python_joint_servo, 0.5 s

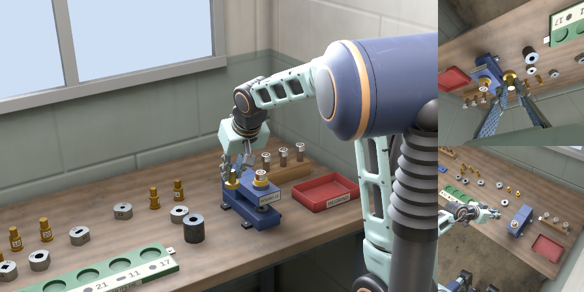R joints 11 6 4 109 -10 35 16, 570 -88 190, 49 -15 -86, 27 96 -1, 19. Torso joints 269. Base. Camera -434 692 862, 73 -54 -43, -61 -79 -4
arm.servo_j([0.189, 0.112, 0.078, 1.898, -0.176, 0.607, 0.279])
arm.gripper.move(0.019)
torso.move(0.269)
base.move(0.000, 0.000, 0.000)

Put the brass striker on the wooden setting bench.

arm.servo_j([0.125, 0.253, 0.042, 2.073, -0.294, 0.296, 0.392])
arm.gripper.move(0.009)
